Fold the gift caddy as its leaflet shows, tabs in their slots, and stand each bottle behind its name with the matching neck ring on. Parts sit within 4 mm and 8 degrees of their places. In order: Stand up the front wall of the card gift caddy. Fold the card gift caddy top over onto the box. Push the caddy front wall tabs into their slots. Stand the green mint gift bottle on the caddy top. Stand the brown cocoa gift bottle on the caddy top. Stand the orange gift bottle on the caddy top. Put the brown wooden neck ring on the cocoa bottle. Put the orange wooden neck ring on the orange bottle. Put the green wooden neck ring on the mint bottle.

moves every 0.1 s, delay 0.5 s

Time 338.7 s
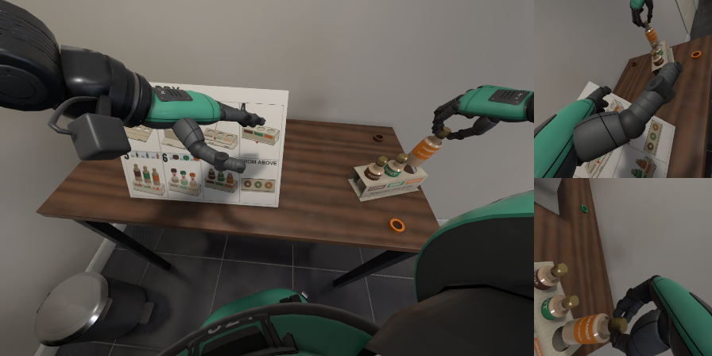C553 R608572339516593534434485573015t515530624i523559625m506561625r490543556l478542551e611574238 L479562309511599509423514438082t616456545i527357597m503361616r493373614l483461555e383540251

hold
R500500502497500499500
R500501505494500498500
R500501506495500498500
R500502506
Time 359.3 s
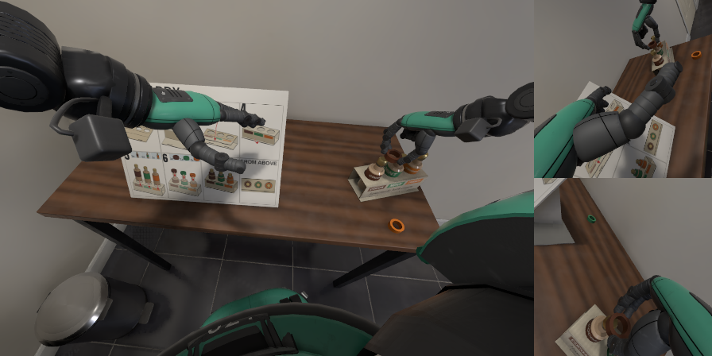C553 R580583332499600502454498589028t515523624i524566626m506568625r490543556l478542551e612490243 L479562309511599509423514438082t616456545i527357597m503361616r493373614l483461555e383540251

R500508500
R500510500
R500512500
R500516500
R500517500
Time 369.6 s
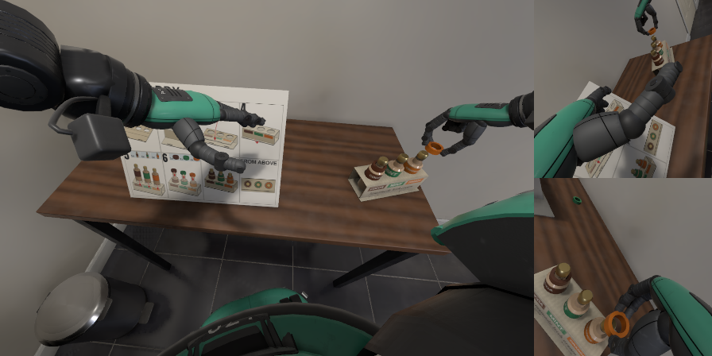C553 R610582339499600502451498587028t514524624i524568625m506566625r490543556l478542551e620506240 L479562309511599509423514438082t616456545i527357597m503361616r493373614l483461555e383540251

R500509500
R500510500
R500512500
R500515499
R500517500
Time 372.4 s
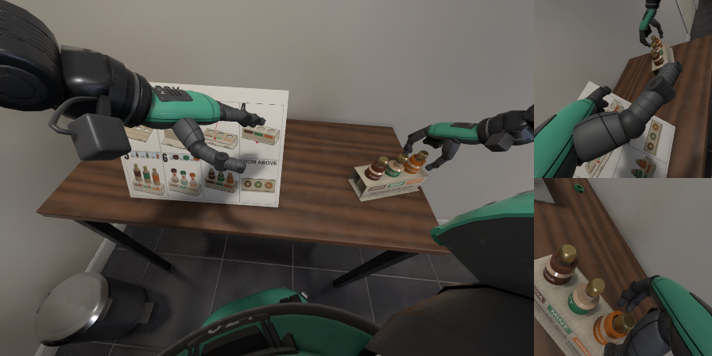C553 R609596341499600502451498587052t515513625i524580625m506581626r490541562l479539557e622511246 L479562308511599509423514438082t616456545i527357597m503361616r493373614l483461555e383540251

R497473504500499500500
R490465511500498500500e497490503
R480469522500497500500e498494515
R470481533500495500500e500505528
R462494538500493500500
R457501537500493500500
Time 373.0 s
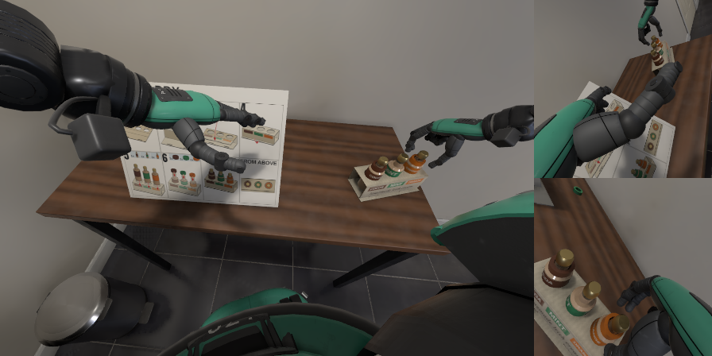C553 R609592341499600502451498587053t515513625i524580625m506581626r490540565l478539559e621510245 L479562308511599509423514438082t616456545i527357597m503361616r493373614l483461555e383540251

R453504532500494500500
R451505527501494500500
R449506524501494500500
R449507524501494500500
R449507524501495501500
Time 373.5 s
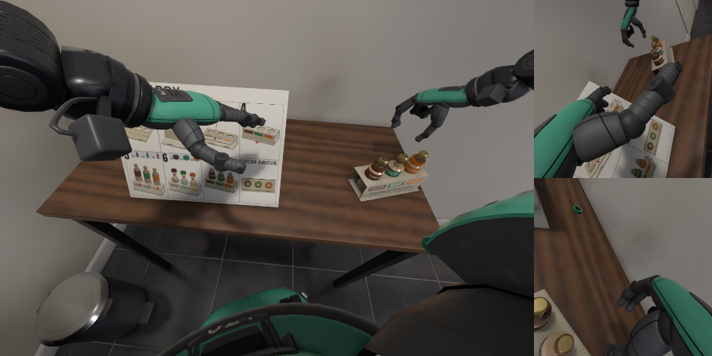C553 R598582354499600501445498584053t515513625i524580625m506581626r490540566l478539559e621510254 L479562309511599509423514438082t616456545i527357597m503361616r493373614l483461555e383540251

R449507525501495500500
R449507524501494500500
R448507524501494500500
R448507524501494500500
R448507524500494500500
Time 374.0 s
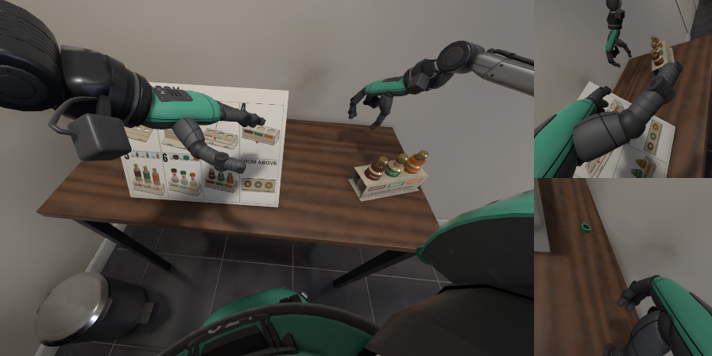C553 R573585368499600501436499577053t515513625i524580625m506581626r490540566l478539559e620530273 L479562309511599509423514438082t616456545i527357597m503361616r493373614l483461555e383540251

R449507523501494500500
R449508522501494500500
R449510519501495499500
R451511516501496500500e461502522
R453511513501497500500
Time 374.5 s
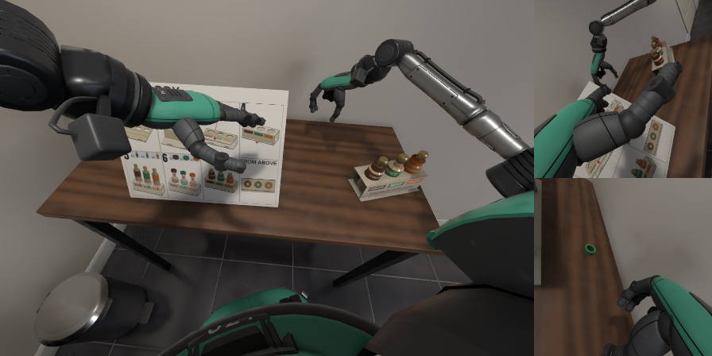C553 R544589382498600501428498570053t515513625i524580625m506581626r490540566l478539559e604553292 L479562308511599509423514438082t616456545i527357597m503361616r493373614l483461555e383540251

R455512510501498500500
R455513507
R456514506
R457515504501499500500
R457516504
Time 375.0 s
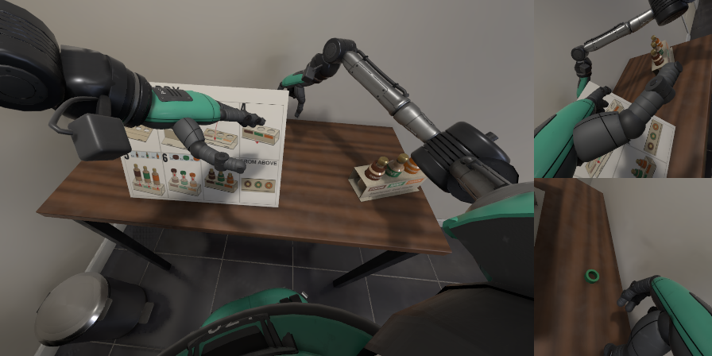C553 R520593392499600500423499563053t515513625i524580625m506581626r490540566l478539559e582559306 L479562308511599509423514438082t616456545i527357597m503361616r493373614l483461555e383540251

R466518503
R480520502
R493518501
R499510500
R500502500
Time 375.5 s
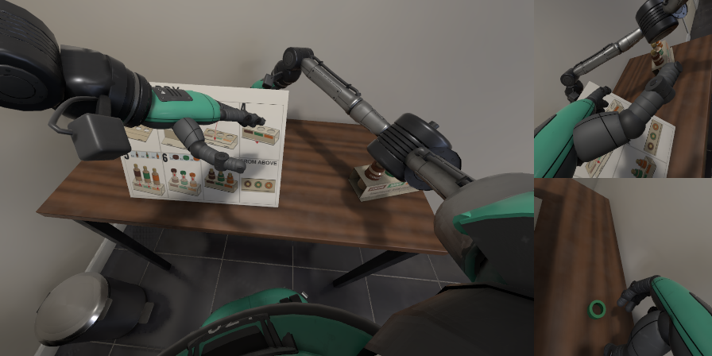C553 R495601396499600500421499561053t515513625i524580625m506581626r490540566l478539559e563559312 L479562308511599509423514438082t616456545i527357597m503361616r493373614l483461555e383540251

hold
hold
R500509500
R500518500500500501500
R500523500
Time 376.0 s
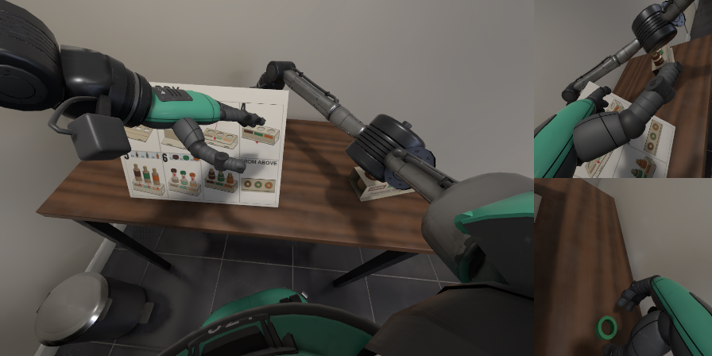C553 R487609397499600501421499561053t515513625i524580625m506581626r490540566l478539559e553560313 L479562308511599509423514438082t616456545i527357597m503361616r493373614l483461555e383540251

R500519501
R500515500
R500509500501500500500
hold
R501502500
hold
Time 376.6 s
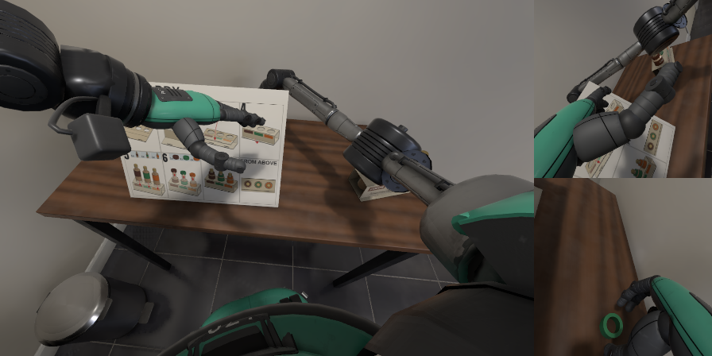C553 R487614397498600501421498561053t515513625i524580625m506581626r490540566l478539559e552562312 L479562308511599509423514438082t616456545i527357597m503361616r493373614l483461555e383540251

Rt499501499
Rt499503500i500497500m500496500
R500500500t499505500i500495500m500494500
R500499500i500495500
Rt500505500i500495500m500494500
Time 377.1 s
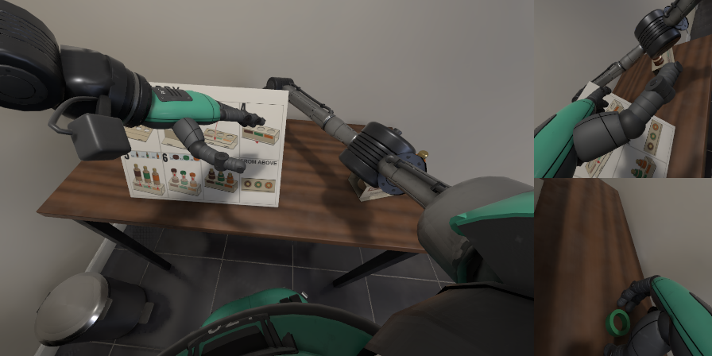C553 R487619397498600501421498561053t516513625i524580625m506581626r490540566l478539559e550563312 L479562309511599509423514438082t616456545i527357597m503361616r493373614l483461555e383540251

Rt500505500i500495500m500494500
R500499500i500495500m500494500
Rt500505500i500495500m500494500
Rt500505500i500495500m500494500
Rt500505500i500495500m500494500
Rt500501500i500499500m500498500
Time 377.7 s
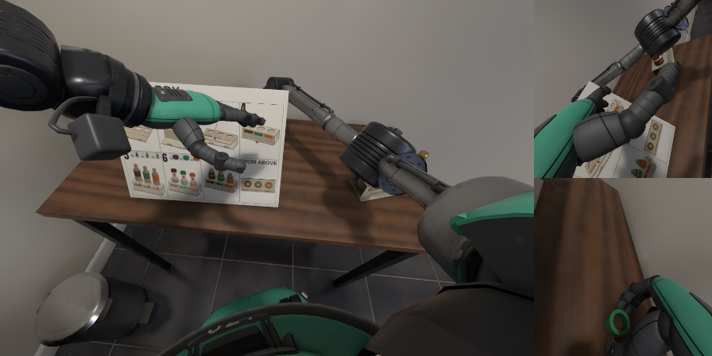C553 R487618397498600501421498561041t515517625i524574625m506573626r490540566l478539559e550563311 L479562308511599509423514438082t616456545i527357597m503361616r493373614l483461555e383540251

Rt501507498i499497499m500497498
Rt501513497i499495498m500495497r500500497l500500498
Rt501517496i499493498m500493497l501500497
hold
Rr500500497l501501498
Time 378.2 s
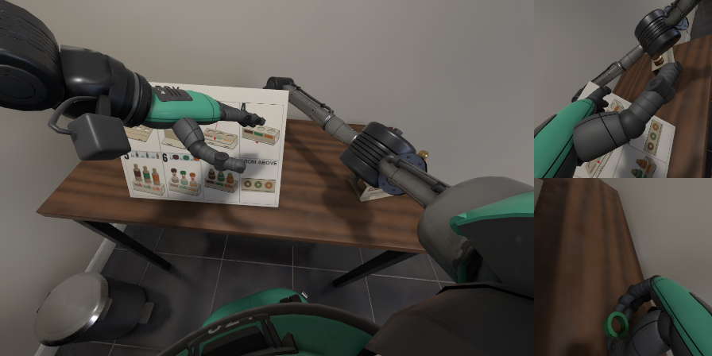C553 R487618397498600502421498561031t515522625i524568626m506566626r490540566l478539559e551563311 L479562308511599509423514438082t616456545i527357597m503361616r493373614l483461555e383540251

Rl500500498
Ri499493498m500492497r500500497l500500498
R500498500r500500497l500500498
R500489499
R502479499r499501498l500501498
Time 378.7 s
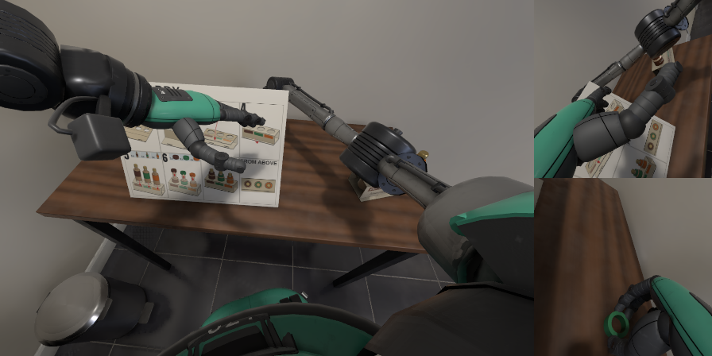C553 R487618397498600502421498561028t515523624i524568625m506566625r490540563l479539556e551563311 L479562308511599509423514438082t616456545i527357597m503361616r493373614l483461555e383540251

R509468499e517491504
R517463499
R532466497r500501498l500501498
R544474495499501500500
R552479494
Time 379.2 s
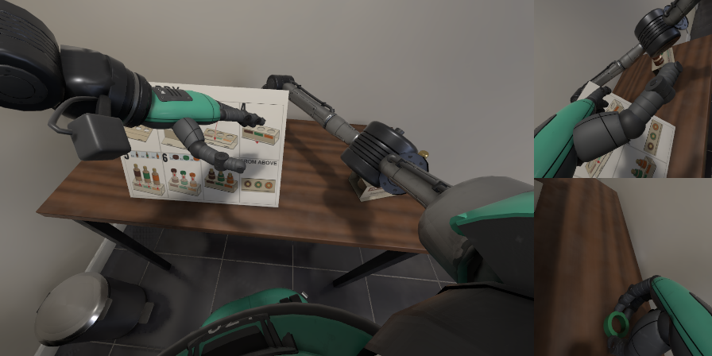C553 R487617397498600502421498561028t515523624i524567625m506566625r491540559l479540554e551563311 L479562308511599509423514438082t616456545i527357597m503361616r493373614l483461555e383540251

R553480492499501500500r500502499
R553481488499501500500
R552483484499503500500
R551485479499505500500e547493478
R549487475499506500500e549489473
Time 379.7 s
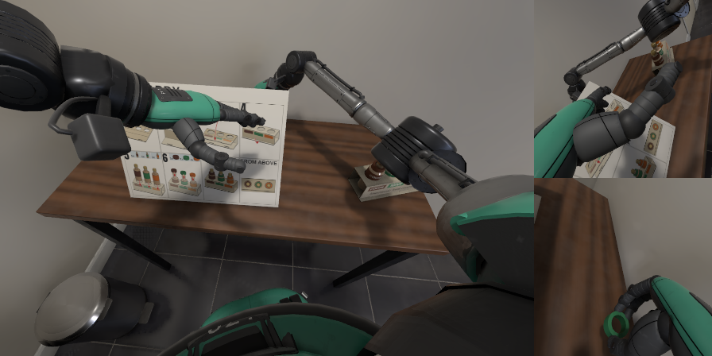C553 R502600396498600502421497562028t515523624i524567625m506566625r490542556l478542551e565560311 L479562308511599509423514438082t616456545i527357597m503361616r493373614l483461555e383540251

R548488471499506500500
R547489468499507500500
R546489467499507500500
R546490467499507500500
R546490467499507500500
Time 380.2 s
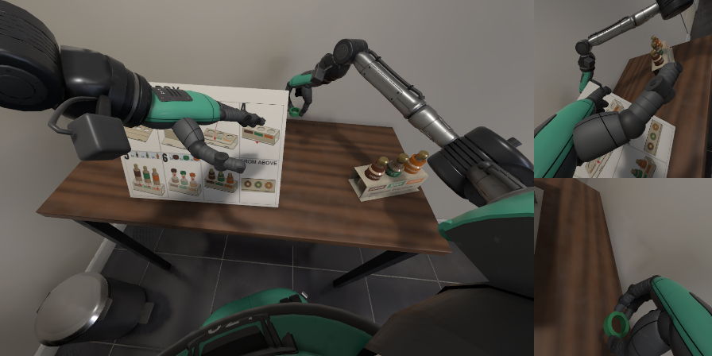C553 R526592389498600502424497565028t515523624i524567625m506566625r490543555l478542551e588558303 L479562308511599509423514438082t616456545i527357597m503361616r493373614l483461555e383540251

R545489467499507500500
R545489467499507500500
R545489467499507500500e511427455
R546489467499507500500
R546489468499508501500
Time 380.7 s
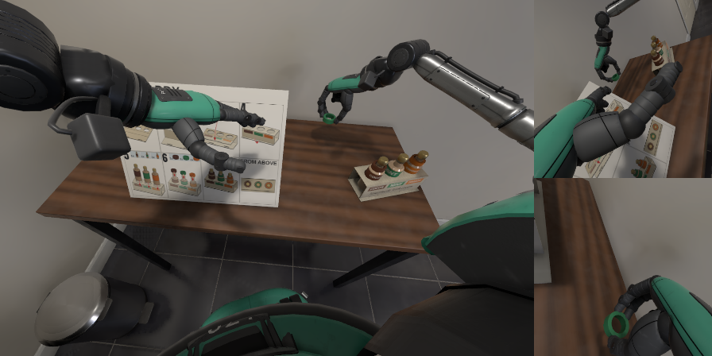C553 R552585371499600503434497575028t515523624i524567625m506566625r490543555l478542551e611547284 L479562308511599509423514438082t616456545i527357597m503361616r493373614l483461555e383540251

R546490468499508501500
R544492469499507500500
R536499473499505500500
R527508477
R517513483499501500500
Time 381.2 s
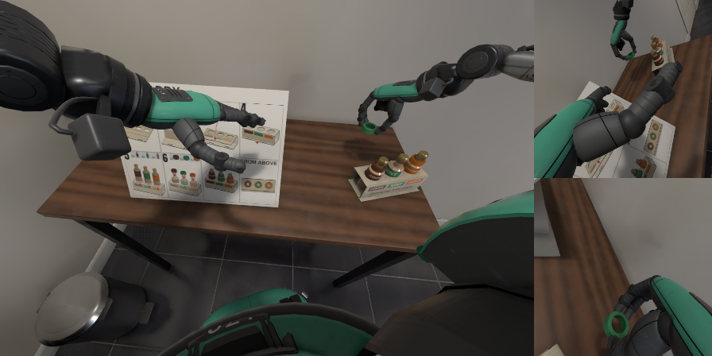C553 R574580354500600502443498582028t515523624i524567625m506566625r490543555l478542551e621514262 L479562309511599509423514438082t616456545i527357597m503361616r493373614l483461555e383540251

R511513488
R505508494
hold
hold
R500500501
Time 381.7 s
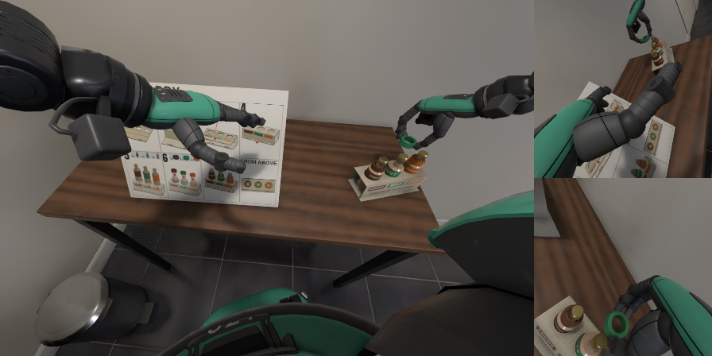C553 R592580340499600502451498587028t515523624i524567625m506566625r490543555l478542551e619504243 L479562309511599509423514438082t616456545i527357597m503361616r493373614l483461555e383540251

R501502501
R501505501
R500507500
R500509500
R500511500
R500513500
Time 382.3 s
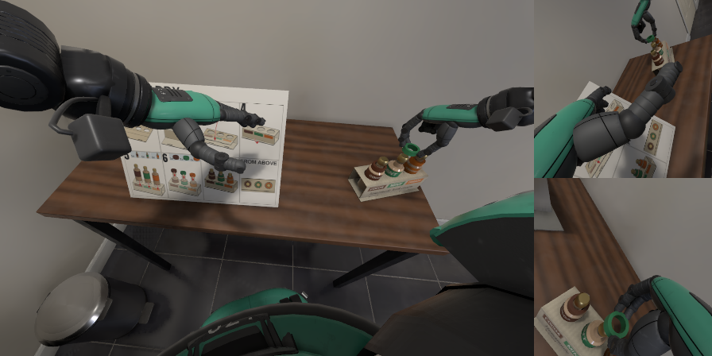C553 R594582338499600501451499587028t515523624i524567625m506566625r490543555l478542551e619504240 L479562309511599509423514438082t616456545i527357597m503361616r493373614l483461555e383540251

R500515500
R500518499
R500519500
R500515500
R500509500
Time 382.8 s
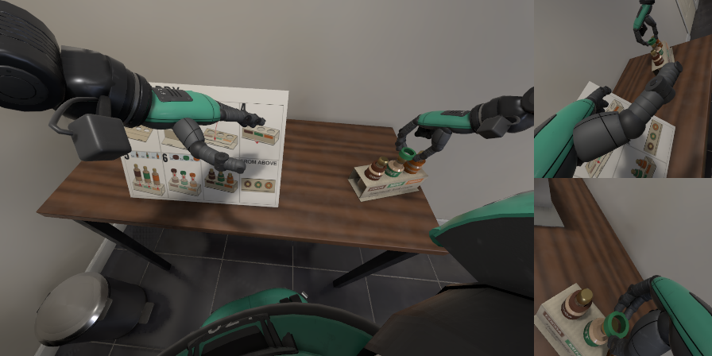C553 R594586338499600501451499587028t515523624i524567625m506566625r490543555l478542551e620505242 L479562309511599509423514438082t616456545i527357597m503361616r493373614l483461555e383540251

Rt502515497m500493498
hold
R500500500
hold
Rt501512497i499495499m500495498
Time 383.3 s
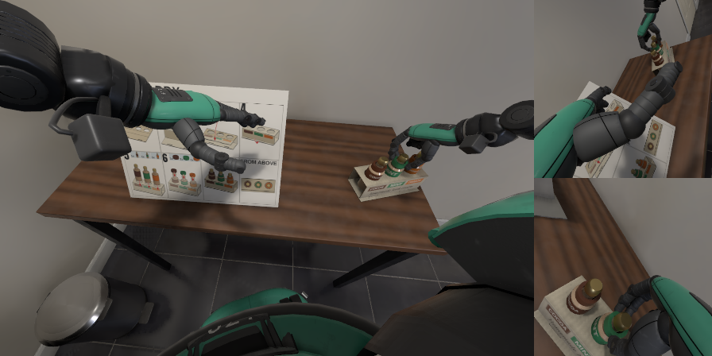C553 R594595338499600501451499587028t515523624i524567625m506566625r490543555l478542551e621508245 L479562309511599509423514438082t616456545i527357597m503361616r493373614l483461555e383540251

Rt500504500i500498500m500498500
Rt500499500i500501500m500501500
Rt500499500i500501500m500501500
Rt500499500i500502500m500502500
Rt500498500i500503500m500503500
Rt500495500i500506500m500508500r500499501l500499501
Rt500491500i500510500m500513500r500499502
Rt500493500m500510500r500499505l500499504
Rt500496500i499505500r500499504l501499503
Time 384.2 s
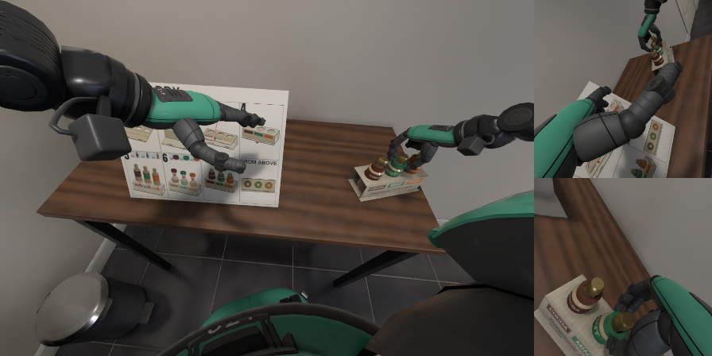C553 R594596338499600501451499587032t515521625i524569625m506567626r490543555l478542551e621508245 L479562309511599509423514438082t616456545i527357597m503361616r493373614l483461555e383540251

Rr500498506l501499506
Rr500500504
Rr500501503l500499504
Rt500501500r500500502l500500502
R500498500
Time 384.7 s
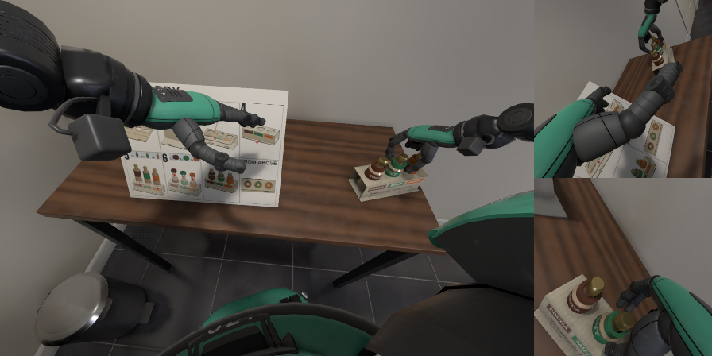C553 R594596338499600501451499587047t515515625i524577625m506577626r490542557l478541552e621508245 L479562309511599509423514438082t616456545i527357597m503361616r493373614l483461555e383540251

R500489500
R501479499r500499501
R510468496
R522462493
R536466489e497498475
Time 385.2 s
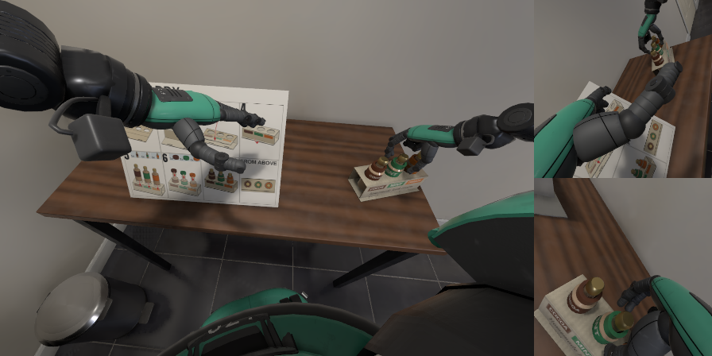C553 R594596338499600501451499587052t515513625i523580625m506580626r490541564l478539559e621508245 L479562309511599509423514438082t616456545i527357597m503361616r493373614l483461555e383540251

R546474486
R550479485
R549480485500500500500
R541483487
R531487490
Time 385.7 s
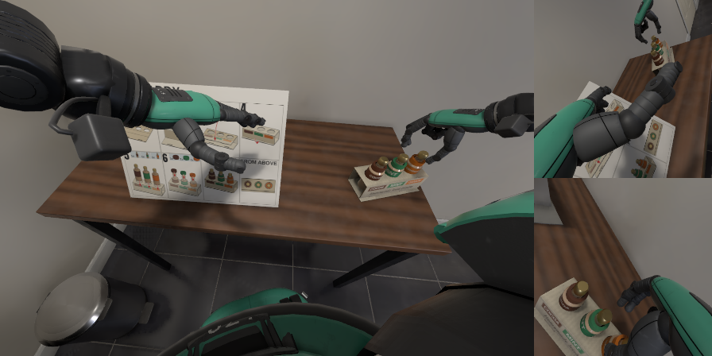C553 R600582336499600502451498587052t515513625i523580625m506580626r490540566l479539559e620506239 L479562309511599509423514438082t616456545i527357597m503361616r493373614l483461555e383540251

R517493495
hold
R501500500
hold
hold
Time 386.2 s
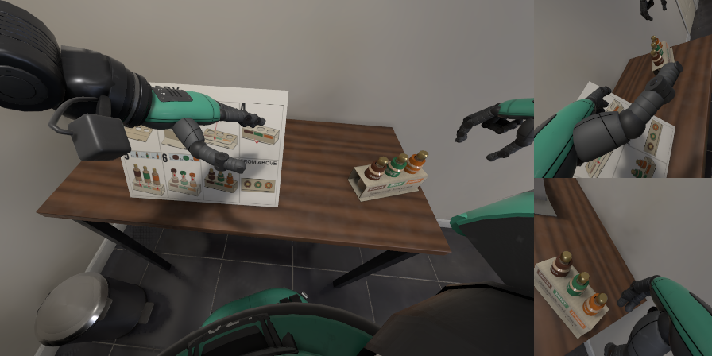C553 R623572329499600502451498587052t515513625i523580625m506580626r490540566l479539559e619509229 L479562309511599509423514438082t616456545i527357597m503361616r493373614l483461555e383540251

hold
hold
hold
hold
hold
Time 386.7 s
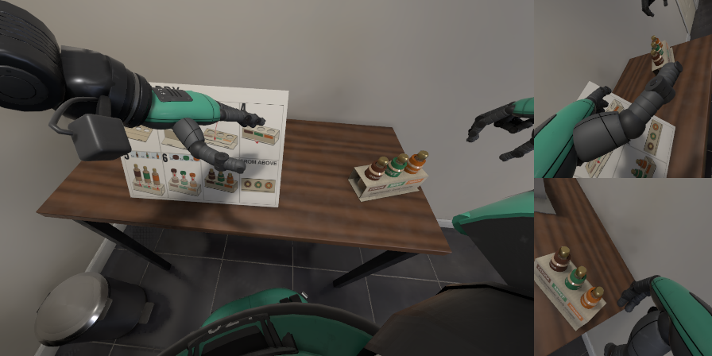C553 R626571328499600501451498587052t515513625i523580625m506580626r490540566l479539559e619509229 L479562309511599509423514438082t616456545i527357597m503361616r493373614l483461555e383540251

hold
hold
hold
hold
hold
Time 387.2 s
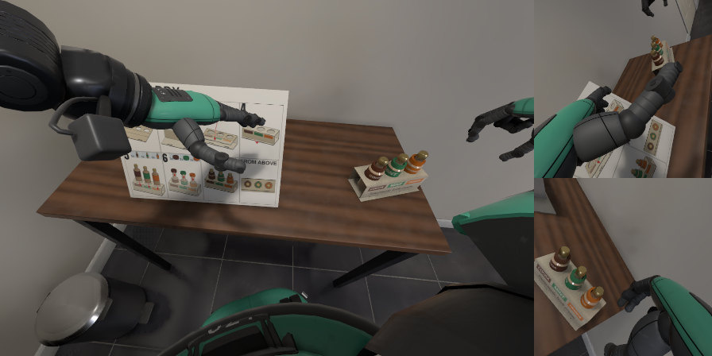C553 R626571328499600501451498587052t515513625i523580625m506580626r490540566l479539559e619509229 L479562309511599509423514438082t616456545i527357597m503361616r493373614l483461555e383540251

done
